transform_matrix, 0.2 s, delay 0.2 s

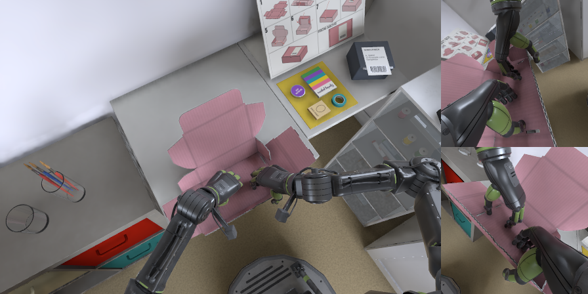R 417 -87 20, -9 11 -99, 95 30 -5, 55, tips 15 11 124, 21 82 125, 4 81 124, -13 82 122, -28 84 109. L 467 13 17, 5 1 -100, -29 96 0, 50, tips 15 -14 124, 21 -80 125, 4 -79 125, -12 -80 121, -28 -82 109. Base. Camera 286 116 903, 34 -17 -92, -49 -87 -2
right matrix: -0.291 0.953 -0.088 0.417 0.948 0.299 0.110 -0.087 0.132 -0.052 -0.990 0.020; gripper: 0.055; thumb: 0.015 0.011 0.124; index: 0.021 0.082 0.125; middle: 0.004 0.081 0.124; ring: -0.013 0.082 0.122; little: -0.028 0.084 0.109
left matrix: -0.956 -0.288 0.048 0.467 -0.288 0.958 0.010 0.013 -0.049 -0.004 -0.999 0.017; gripper: 0.050; thumb: 0.015 -0.014 0.124; index: 0.021 -0.080 0.125; middle: 0.004 -0.079 0.125; ring: -0.012 -0.080 0.121; little: -0.028 -0.082 0.109
base: 0.000 0.000 0.000

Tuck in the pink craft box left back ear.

right matrix: -0.289 0.953 -0.095 0.417 0.948 0.298 0.108 -0.088 0.131 -0.059 -0.990 0.010; gripper: 0.054; thumb: 0.015 0.013 0.125; middle: 0.004 0.082 0.125
left matrix: -0.925 -0.380 -0.002 0.469 -0.380 0.925 0.029 0.030 -0.009 0.028 -1.000 0.045; gripper: 0.096; thumb: 0.016 0.013 0.123; index: 0.021 -0.106 0.124; middle: 0.004 -0.106 0.125; ring: -0.012 -0.103 0.121; little: -0.028 -0.102 0.103
